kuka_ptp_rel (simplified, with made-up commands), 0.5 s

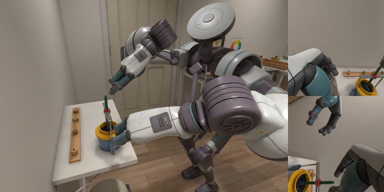R joints 130 2 -70 94 41 -97 21, 759 236 1127, 51 -39 -77, 68 73 8, 15, tips 21 34 153, 23 83 155, 9 55 92. L joints 88 73 -29 95 106 -65 32, 756 429 1071, 1 -70 -71, -100 -2 0, 60, tips 21 -18 153, 30 -98 154, 5 -98 155. Torso joints 292. Base. Camera 878 785 1352, -34 -84 -42, -93 38 1

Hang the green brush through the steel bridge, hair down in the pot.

R: PTP_REL {A1 10.11, A2 3.35, A3 -4.81, A4 6.42, A5 11.30, A6 -0.27, A7 8.45}
R: GRIP(26.3)
R: SET_thumb({thumb_x 0.1, thumb_y -5.5, thumb_z 0.0})
R: SET_index({index_x -0.8, index_y 5.1, index_z 0.2})
L: PTP_REL {A1 0.04, A2 -0.23, A3 -0.07, A4 -0.34, A5 -0.07, A6 -0.11, A7 -0.16}
L: GRIP(60.2)
